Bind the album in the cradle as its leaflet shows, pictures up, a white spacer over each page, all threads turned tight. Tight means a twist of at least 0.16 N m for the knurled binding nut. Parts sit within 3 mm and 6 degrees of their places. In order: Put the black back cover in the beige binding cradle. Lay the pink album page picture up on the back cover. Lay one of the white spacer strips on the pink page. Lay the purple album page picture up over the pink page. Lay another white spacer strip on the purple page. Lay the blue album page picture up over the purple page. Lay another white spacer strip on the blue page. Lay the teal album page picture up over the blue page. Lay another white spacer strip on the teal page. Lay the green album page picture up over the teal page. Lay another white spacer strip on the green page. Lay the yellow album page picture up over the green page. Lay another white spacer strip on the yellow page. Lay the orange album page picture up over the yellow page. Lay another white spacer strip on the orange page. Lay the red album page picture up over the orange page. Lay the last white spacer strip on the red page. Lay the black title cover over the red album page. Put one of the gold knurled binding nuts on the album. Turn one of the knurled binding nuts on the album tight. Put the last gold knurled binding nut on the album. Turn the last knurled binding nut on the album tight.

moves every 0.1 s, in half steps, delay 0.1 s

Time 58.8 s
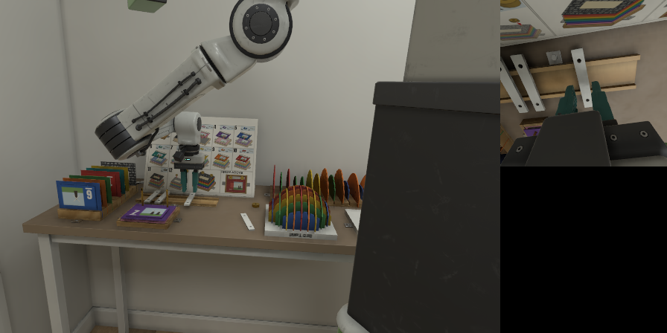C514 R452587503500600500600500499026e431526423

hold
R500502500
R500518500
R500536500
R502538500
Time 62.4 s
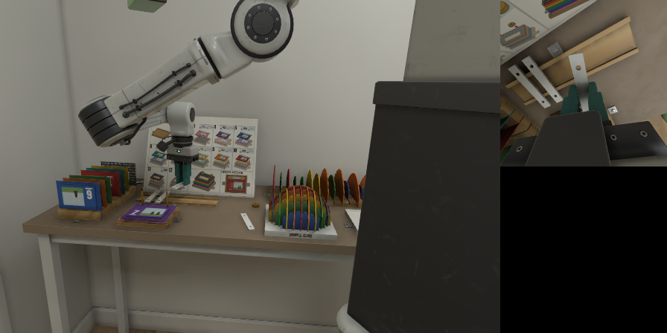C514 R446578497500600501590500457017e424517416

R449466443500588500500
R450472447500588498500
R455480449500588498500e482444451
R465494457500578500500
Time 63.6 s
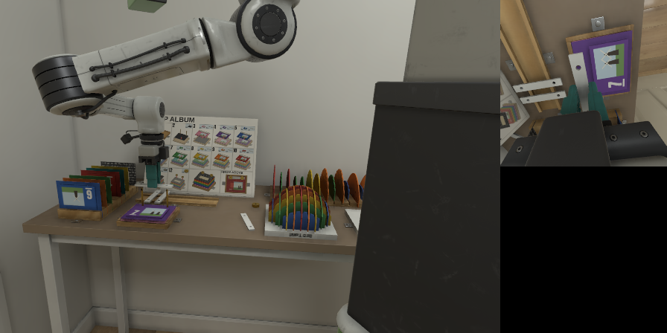C514 R429575477500600500494500400017e417500397

hold
hold
R502504500
R502508500
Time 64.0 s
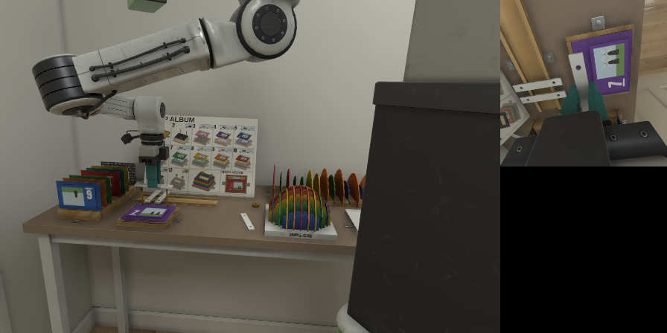C514 R429575477500600500494500400017e417500397

R500510500
R500510500
R500512500
R500512500
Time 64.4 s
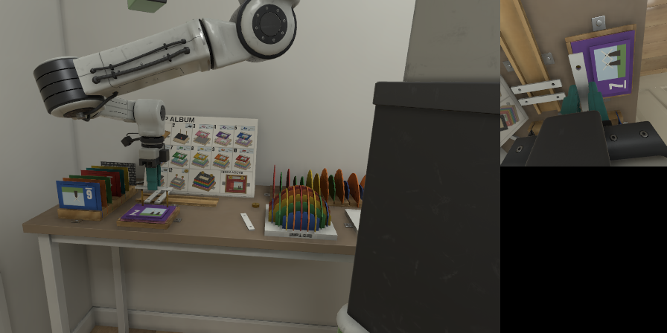C514 R429577477500600500494500400017e418501397

R500512500
R502512500
R502512500
R500510500
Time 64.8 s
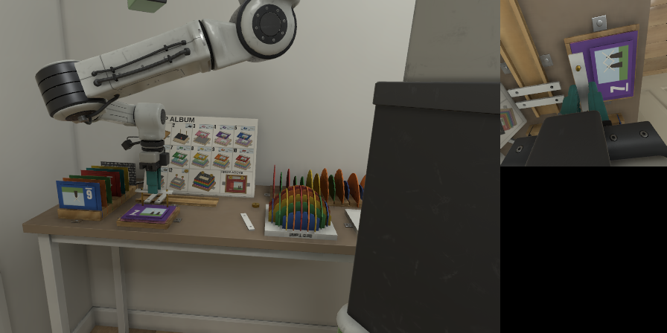C514 R429580477500600500494500400017e418503397

R500510500
R500510500
R500512500
R500512500
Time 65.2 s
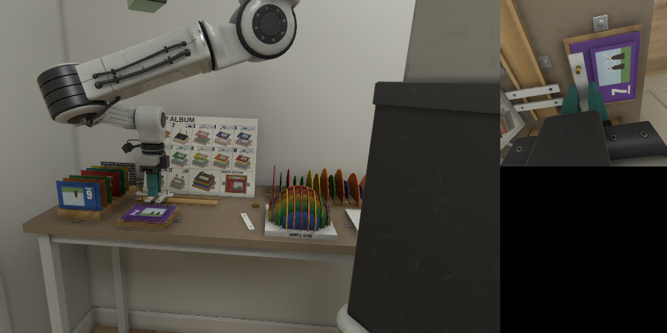C514 R429582477500600500494500400017e419504397

R500512500
R500510500
R502510500
R502510500
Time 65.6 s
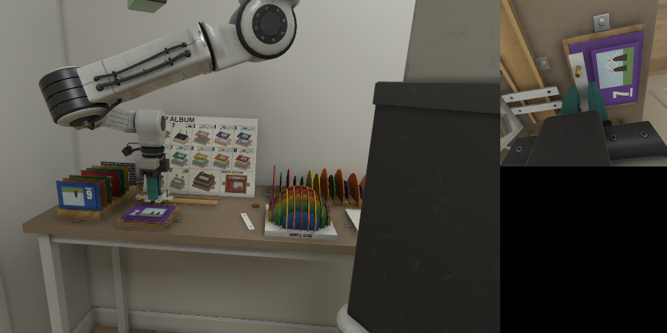C514 R429585477500600500494500400017e419505398

R500512500
R500512500
R500512500
R500510500
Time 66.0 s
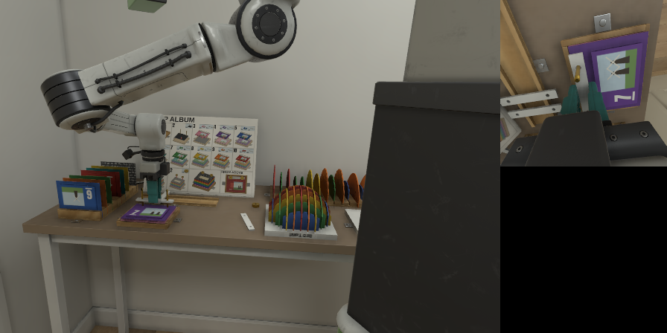C514 R429588477500600500494500400017e420507398

R500510500
R500510500
R500510500
hold
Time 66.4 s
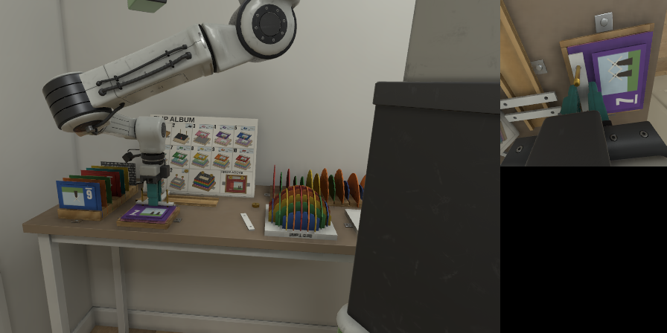C514 R429590477500600500494500400017e420508398

hold
hold
R500500500500500500510
R500500500500500500509
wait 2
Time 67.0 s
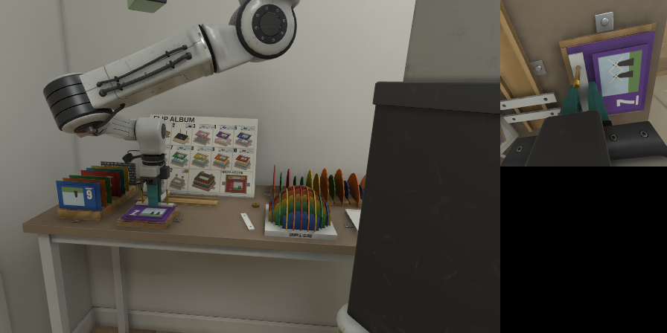C514 R429590477500600500494500400018e420508398

hold
hold
R500494500
R500482500
R500466500
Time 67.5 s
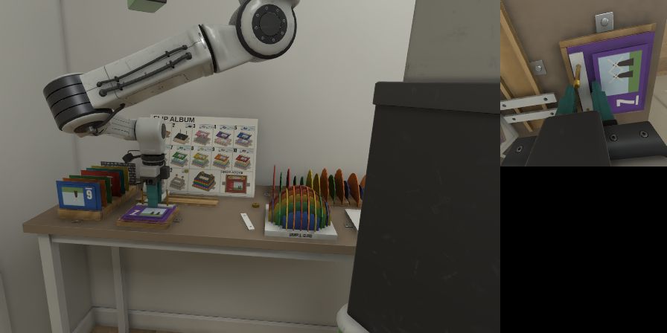C514 R429590477500600500494500400026e420508398

R502450500
R502440500
R500438500
R500450500
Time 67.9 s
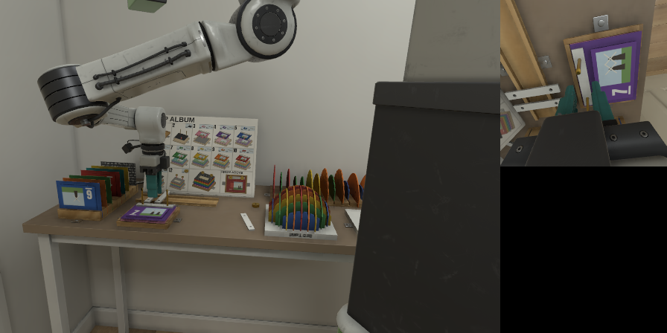C514 R429581477500600500494500400026e419504397

R500472500e492478502
hold
hold
hold
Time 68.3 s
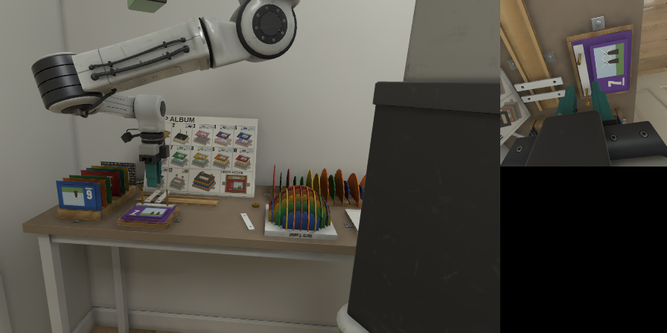C514 R429574477500600500494500400026e417499397

R498486499500500500490
R489470497
R468460489
R448458482
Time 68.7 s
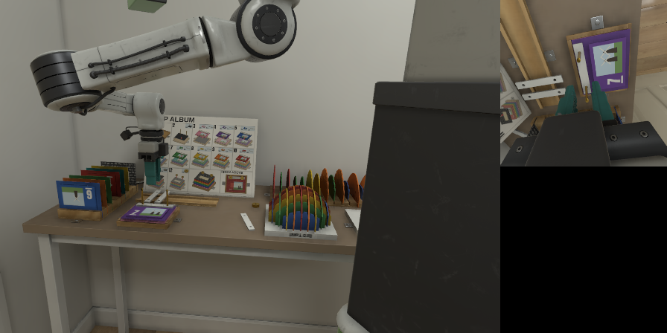C514 R428571477500600500494500400026e417498396

R421462474498500499500
R404468468
R393472467
R391476469e498474484
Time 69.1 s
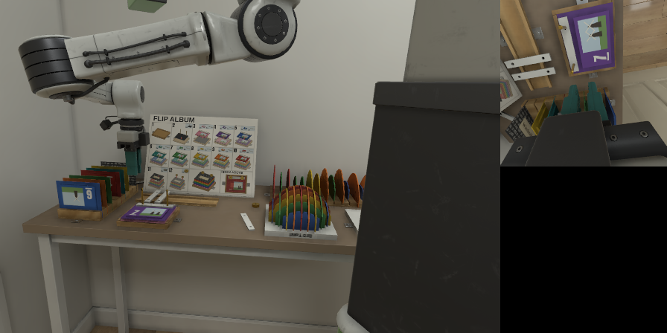C514 R413564472500600499494499400016e416492391

R390478472499500502500e496474493
R392480473e495478503
R405488476498500500500
R421498480
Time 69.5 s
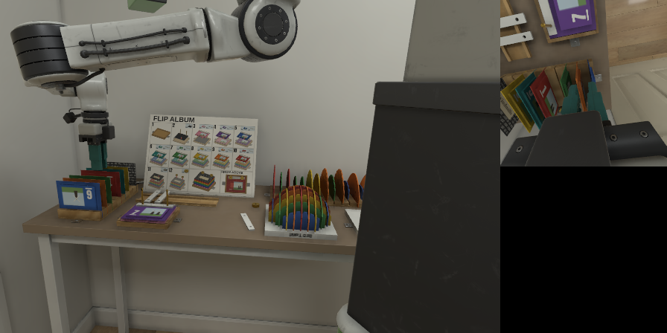C514 R390559466500600498494498400016e416487389

R448514488
R474524494
R491518498
hold
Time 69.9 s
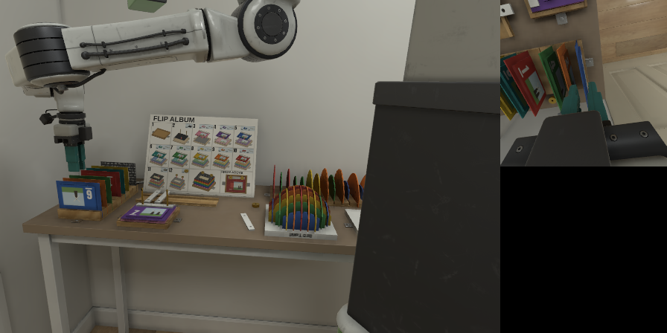C514 R379560463501600498494498400016e415488392

hold
hold
hold
R500524500
R498546500
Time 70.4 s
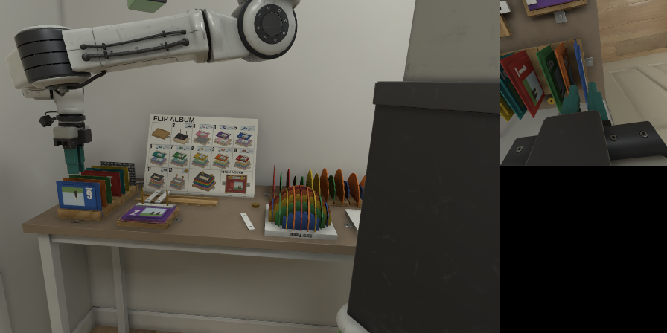C514 R378562463500600498494498400016e415489392

R500556500
R500548500e502520510
R500538500
R500526500
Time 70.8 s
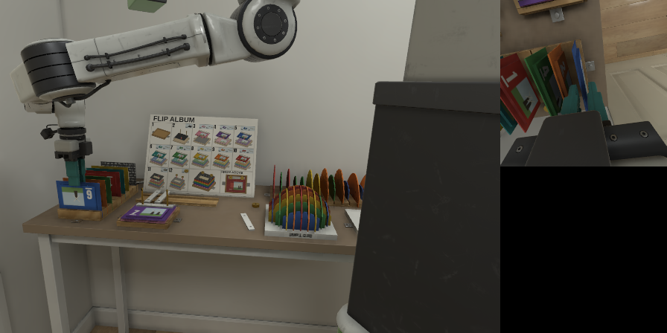C514 R378572463500600498494498400016e416494393

R500514500
hold
hold
R502498500500500500484
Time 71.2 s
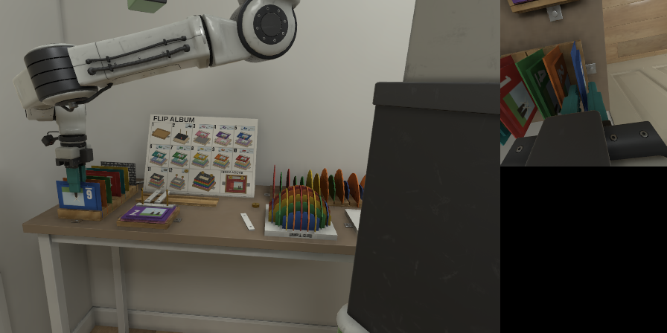C514 R378576463500600498494498400016e416496394

hold
hold
hold
hold
R500500500
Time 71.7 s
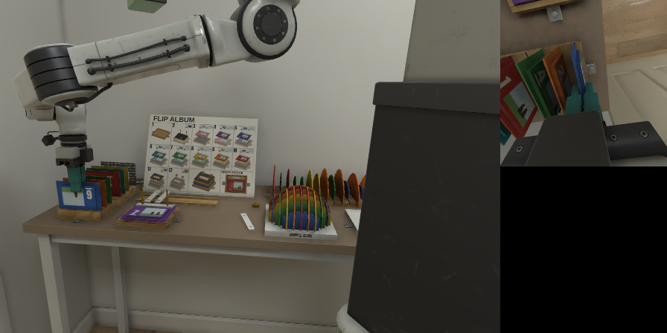C514 R378576463500600498494498400007e416496394

R500500500500500500500
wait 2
R500490500
R500480500
R500464500
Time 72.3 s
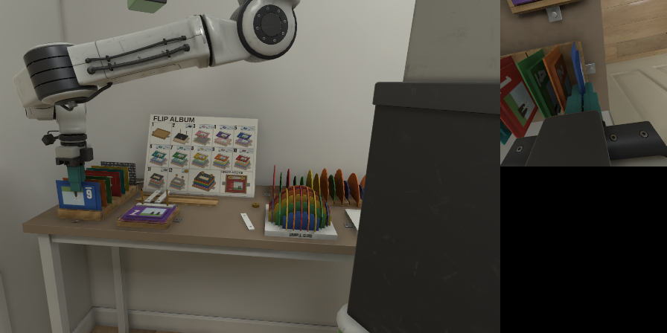C514 R378575463500600497493497400007e416495394

R500452500500498500500
R501452496500482500500
R506462490500464500500
R516470480500446502500e503484470
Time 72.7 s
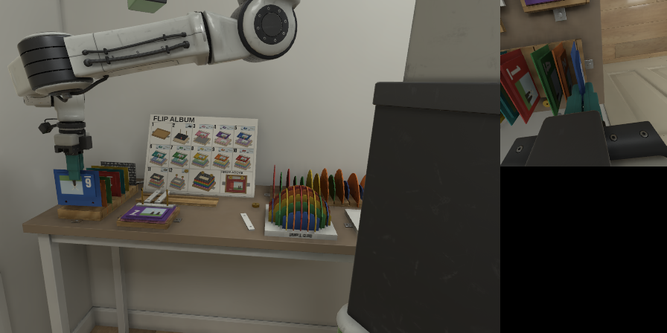C514 R378566462500600497502497400007e416491392

R521472470500432502500e506484459
R530480462500422502500
R536488462502418500500
R542492469512418497500
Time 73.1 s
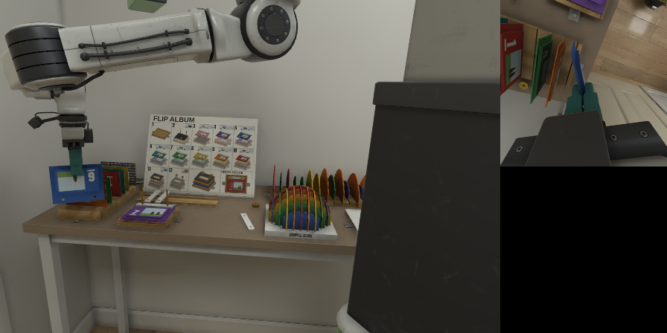C514 R383561456499600498550499413007e417489384

R541494475525422494500e539532422
R541494482533428490500
R542496486537430485500
R543498491538434480500
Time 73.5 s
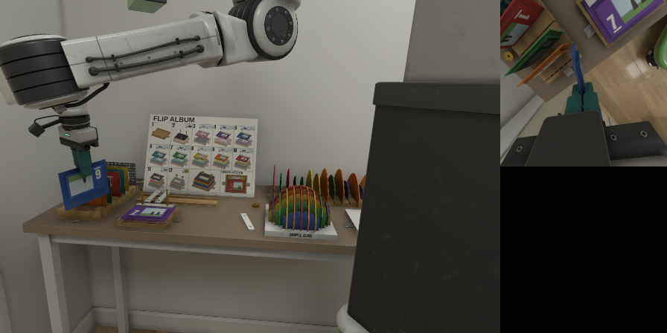C514 R392560451501599516588507453007e425495369

R542496496542436477500
R541496500543440473500e584576446
R542496502542444469500e590578455
R542498504543448465500e594582471
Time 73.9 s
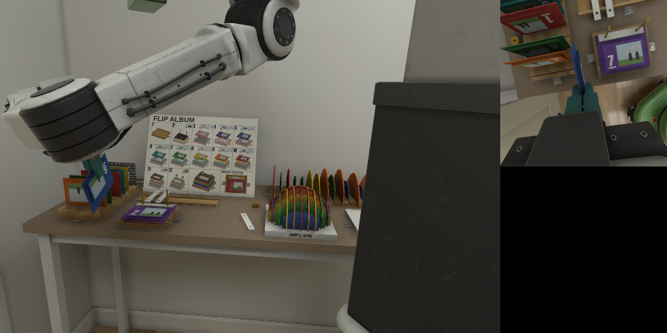C514 R400559450503589546600497498007e441511355

R545498505544450460500e600586481
R545498507543454456500e602584495
R544498510542458453500e601582508
R543498514543462450500e600578521
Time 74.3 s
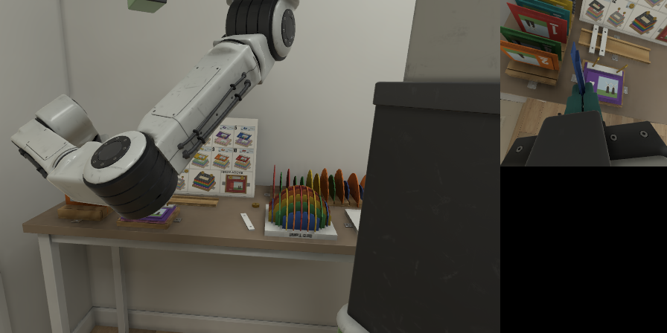C514 R408559451505572570592470525007e462528351

R543500514542464446500e598574531
R543502516541470442500e594568539
R542506519543474440500e588560546
R542514519540478439500
